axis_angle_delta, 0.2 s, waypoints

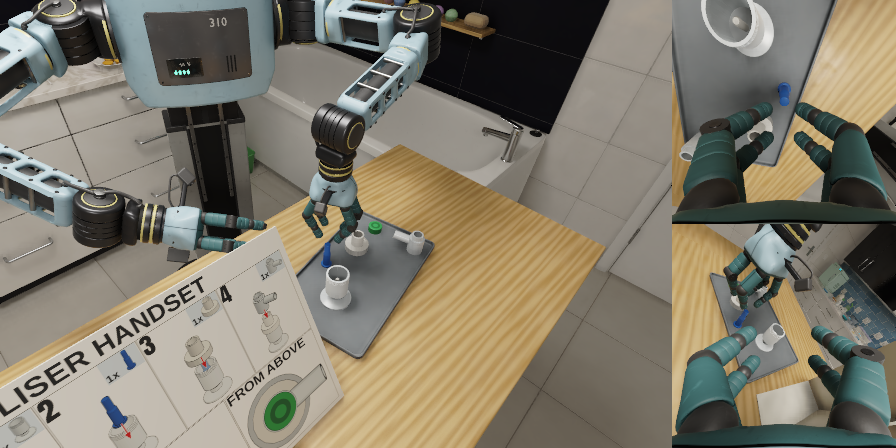R 527 -15 166, 20 94 -29, 77 3 63, 56, tips 19 -36 131, 19 36 131, -19 36 131, -19 -36 131. L 476 152 88, 0 0 -100, -64 -77 0, 22, tips 19 19 130, 19 -20 130, -19 -20 130, -19 19 130. Base. Camera 1023 -103 641, -67 32 -67, 39 92 6

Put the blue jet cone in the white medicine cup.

right position: 0.4 3.1 -3.1; rotation: 0.51 0.59 -0.63 17.4; gripper: 5.6; thumb: 0.0 -0.1 0.0; index: 0.0 0.0 0.0; middle: 0.0 0.0 0.0; ring: 0.0 0.0 0.0
left position: 0.0 0.0 0.0; gripper: 2.5; thumb: 0.0 0.2 0.1; index: 0.0 -0.1 0.1; middle: 0.0 -0.1 0.1; ring: 0.0 0.2 0.1
base: 0.0 0.0 0.0
